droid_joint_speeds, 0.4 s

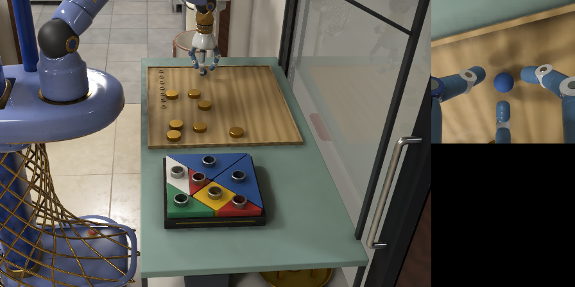R joints -52 57 -26 77 27 52 63, 512 335 876, 0 0 -100, 73 -69 0, 46, tips 0 -31 147, 27 15 146, -27 16 147. Torso joints 585. Base. Camera 311 -1436 1796, 12 81 -58, 99 -11 5

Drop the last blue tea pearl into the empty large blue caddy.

[0.01, 0.04, 0.01, -0.01, 0.01, -0.02, -0.01, 0.83, 0.000, 0.032, 0.000, -0.026, -0.016, 0.000, 0.027, -0.016, 0.000, 0.000, 0.000, 0.000, 0.000]
